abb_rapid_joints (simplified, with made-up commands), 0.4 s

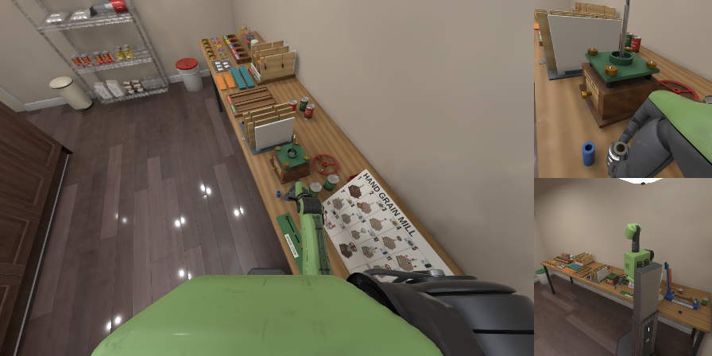R joints -5 -4 97 -48 31, 488 -101 74, 18 38 -91, 91 -42 0, 14, tips 15 26 125, 15 66 126, 6 45 63, -10 43 55. Torso joints 922. Base. Head 0 58. Camera 119 0 803, 53 0 -85, 0 -100 0
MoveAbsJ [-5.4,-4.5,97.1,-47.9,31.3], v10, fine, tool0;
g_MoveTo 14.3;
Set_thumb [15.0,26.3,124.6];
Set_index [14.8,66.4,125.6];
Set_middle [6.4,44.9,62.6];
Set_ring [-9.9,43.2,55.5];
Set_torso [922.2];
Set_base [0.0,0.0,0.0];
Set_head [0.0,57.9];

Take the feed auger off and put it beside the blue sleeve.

MoveAbsJ [-5.2,-4.3,94.4,-45.5,31.5], v30, fine, tool0;
g_MoveTo 0.2;
Set_thumb [16.2,38.2,121.7];
Set_index [16.6,54.3,122.6];
Set_middle [6.3,44.9,62.5];
Set_ring [-9.8,43.3,55.4];
